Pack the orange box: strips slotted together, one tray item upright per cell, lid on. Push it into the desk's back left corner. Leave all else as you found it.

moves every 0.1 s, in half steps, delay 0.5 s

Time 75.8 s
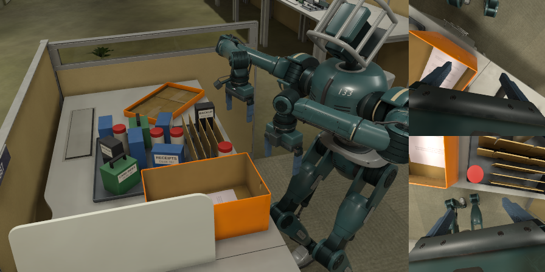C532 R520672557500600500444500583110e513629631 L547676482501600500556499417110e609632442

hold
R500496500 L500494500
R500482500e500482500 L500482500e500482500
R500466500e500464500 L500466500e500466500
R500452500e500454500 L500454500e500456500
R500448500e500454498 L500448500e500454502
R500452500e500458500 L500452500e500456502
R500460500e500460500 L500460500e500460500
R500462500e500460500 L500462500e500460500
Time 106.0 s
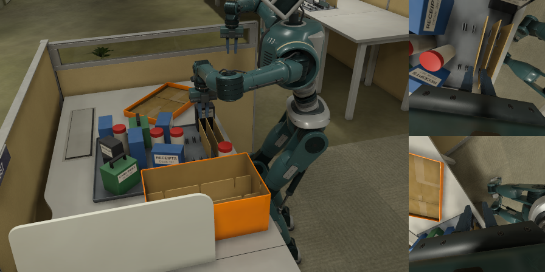C532 R522660695500600500600500495026e562617758 L486693592499600499598501521017e509625522

L499546498
L500552498
L502558500
L500560500
L500554500
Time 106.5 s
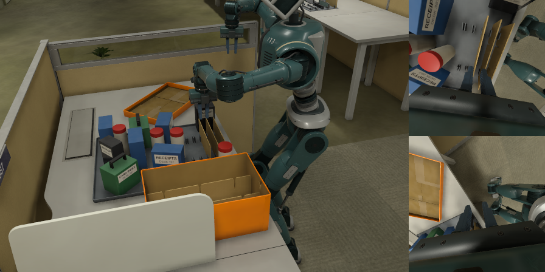C532 R522660695500600500600500495026e562617758 L486696592499600500598501522017e509627522

L500542500
L500528500
L500520500
hold
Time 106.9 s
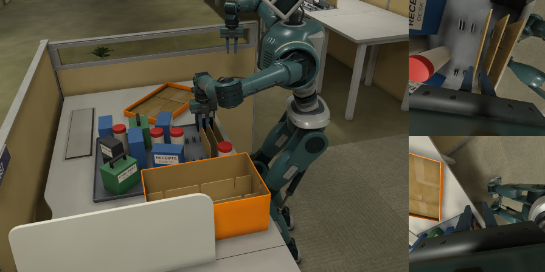C532 R522660695500600500600500495026e562617758 L486709592500600500598500521017e509633523

L500504500
hold
L500500500500500498483
hold
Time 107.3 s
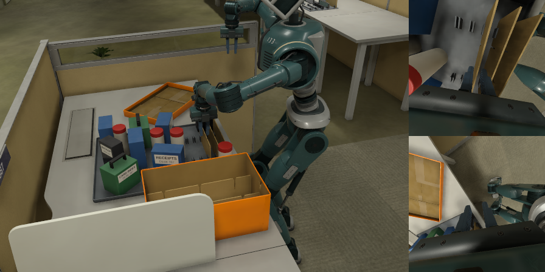C532 R522660695500600500600500495026e562617758 L486716592500600500598500522017e508637524

L500500500500500500500
hold
hold
hold
L500468500e501480496
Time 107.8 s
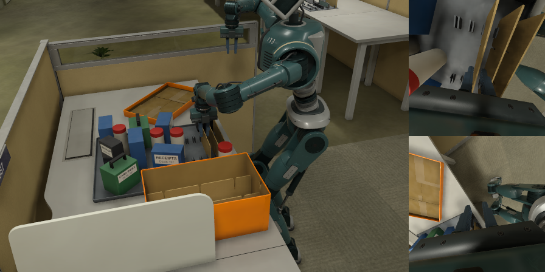C532 R522660695500600500600500495026e562617758 L486716592500600501598499521008e508637524

L500434500e501460494
L500414500
L500410500
L500406500
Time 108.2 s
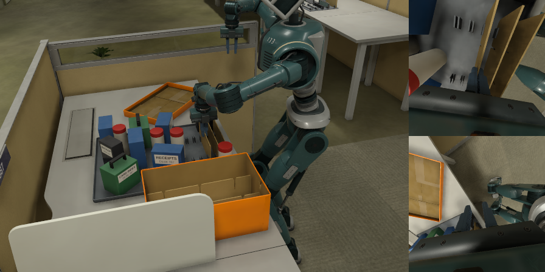C532 R522660695500600500600500495026e562617758 L486716592500600500598500521002e508637524

L500406500
L500406498
L498408489
L499422463
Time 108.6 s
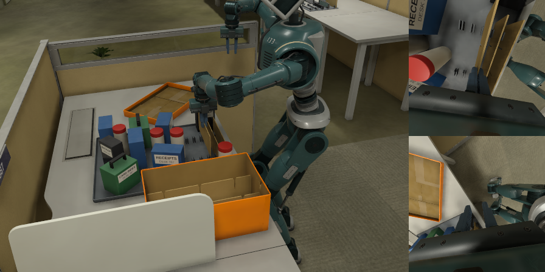C532 R522660695500600500600500495026e562617758 L486699592500600501598500522002e509629522

L499442434e546476455
L500468407
L500490391
L499500385498500500500
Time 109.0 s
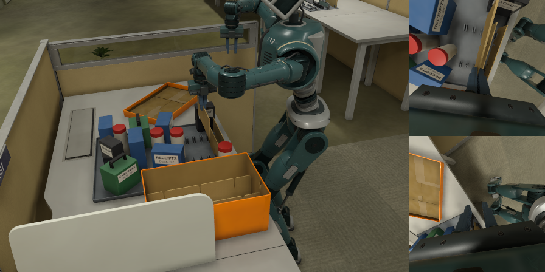C532 R522660695500600500600500495026e562617758 L485679591500600501598500522002e511620520

L500502383
L499500385
L500500383
L498500382
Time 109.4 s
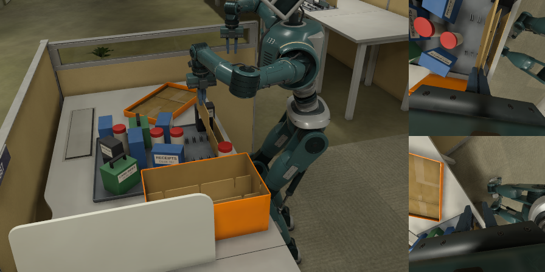C532 R522660695500600500600500495026e562617758 L485671576500600501598500522002e520618512

L499502385
L499500387
L499500385
L500500383
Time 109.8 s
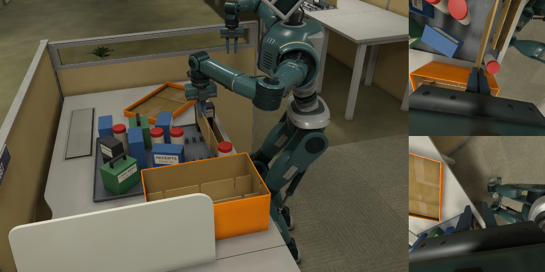C532 R522660695500600500600500495026e562617758 L485671551500600501598499522002e537623500

L499500385498500501500
L499502385
L498504390
L498512415
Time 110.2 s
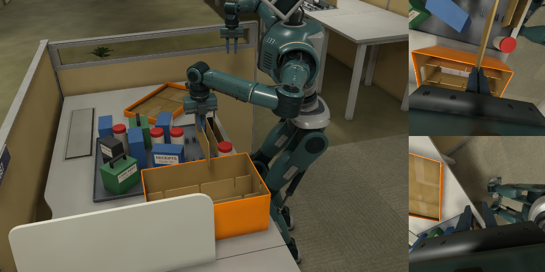C532 R522660695500600500600500495026e562617758 L485671526501600501598499522002e550627494

L499518446
L498512473
L498504491
hold
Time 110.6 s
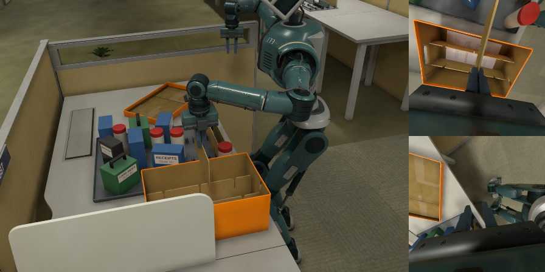C532 R522660695500600500600500495026e562617758 L485671498500600500598500522002e558629492

L500500500
L500500500
hold
hold
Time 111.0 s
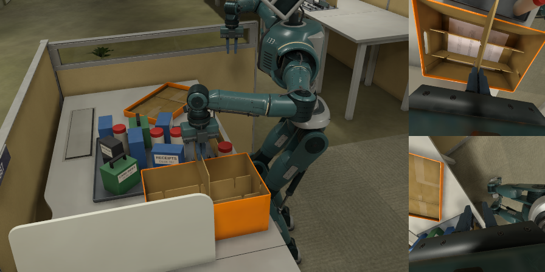C532 R522660695500600500600500495026e562617758 L484674490500600500598500522002e559629492

L500512500502498499500
L500524500504498499500
L500534500
L500542500
L501552502
L500554502
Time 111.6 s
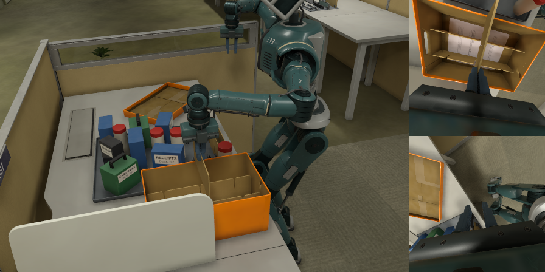C532 R522660695500600500600500495026e562617758 L484674490500600500598500522002e559629492

L500546500
L500536500
L500528500
L500528500
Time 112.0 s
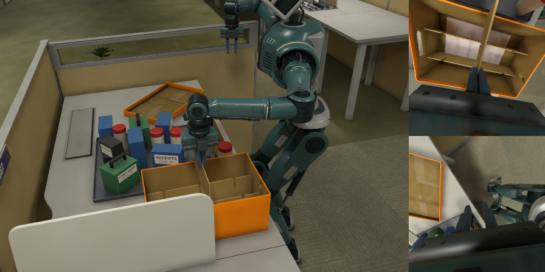C532 R522660695500600500600500495026e562617758 L484684490501600502597499522002e559630492

L500528500
L502532500
L500542500
L500550500
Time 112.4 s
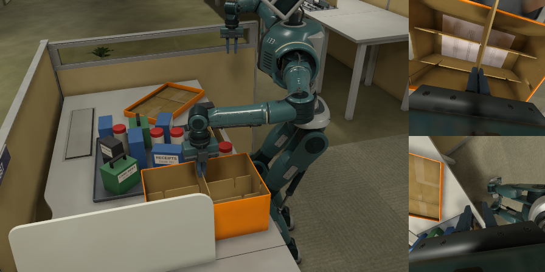C532 R522660695500600500600500495026e562617758 L485692490501600502597499522002e559631492

L500556502
L500556502
L500548500
L500540500
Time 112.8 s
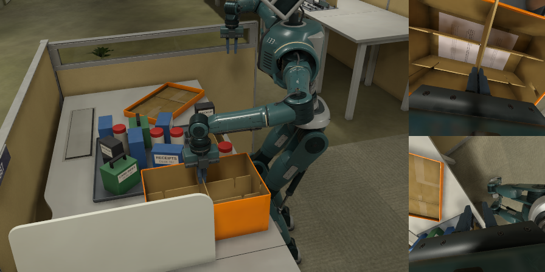C532 R522660695500600500600500495026e562617758 L485700490501600502597499522002e558631492

L500528500
L500518500
hold
L500502500
